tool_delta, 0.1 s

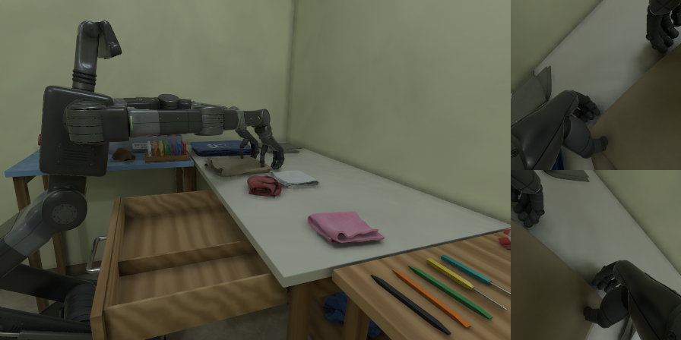R 68 314 1234, -14 98 -10, 80 17 57, 41, tips 15 18 124, 21 75 125, 4 75 126, -13 75 122, -27 77 109. L -27 320 1416, -16 99 -6, -93 -17 -33, 41, tips 15 -19 124, 21 -75 125, 4 -75 126, -12 -76 122, -28 -78 109. Base. Camera 1139, 1 26 96, 100 -4 0

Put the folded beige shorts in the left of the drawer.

R500500501500500500501t500500500i500500500m499499500r500500500l499500500 L501500503500500500499t500500500i500500500m500500500r500500500l500500500 B500500500
